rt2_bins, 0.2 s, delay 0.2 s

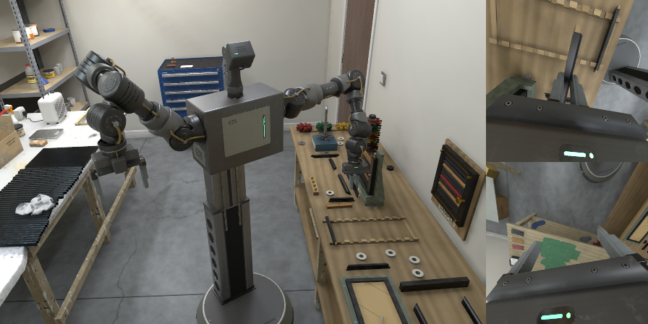R 379 -537 1450, 0 0 -100, 0 100 0, 110. L 225 533 975, 18 -10 -98, -50 -87 -1, 13. Base. Camera 1284 -655 2001, -76 42 -49, 50 86 -5

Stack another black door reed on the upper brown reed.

0 128 128 128 128 128 128 0 110 150 155 128 128 128 254 128 128 128
